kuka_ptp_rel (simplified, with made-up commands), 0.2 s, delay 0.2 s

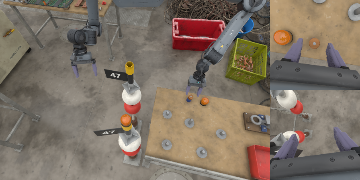R joints -8 10 -2 134 44 -104 140, 410 -300 1110, 43 4 -90, 10 -100 0, 94. L joints 71 64 -122 102 -21 -24 -76, 430 358 913, 36 -7 -93, -20 -98 0, 62. Torso joints 611. Base. Camera 932 -14 1808, -51 -1 -86, 0 100 -1

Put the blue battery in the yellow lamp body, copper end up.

R: PTP_REL {A1 -0.07, A2 -0.01, A3 -0.05, A4 0.03, A5 0.00, A6 0.04, A7 0.04}
L: PTP_REL {A1 -1.73, A2 -2.03, A3 0.06, A4 -2.93, A5 1.55, A6 0.77, A7 -0.15}
